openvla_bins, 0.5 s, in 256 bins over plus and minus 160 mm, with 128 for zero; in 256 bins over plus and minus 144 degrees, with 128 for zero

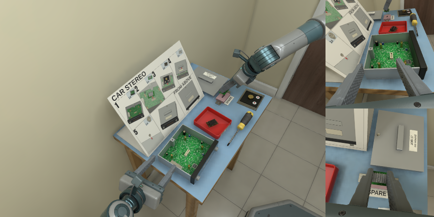R 288 -97 1026, -32 33 89, 63 -62 46, 29. L -1 195 771, 45 -32 83, 88 33 -35, 70. Base. Camera 815, -7 -64 -77

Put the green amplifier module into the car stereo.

85 167 78 128 128 127 0 128 128 128 128 128 128 140 128 128 128
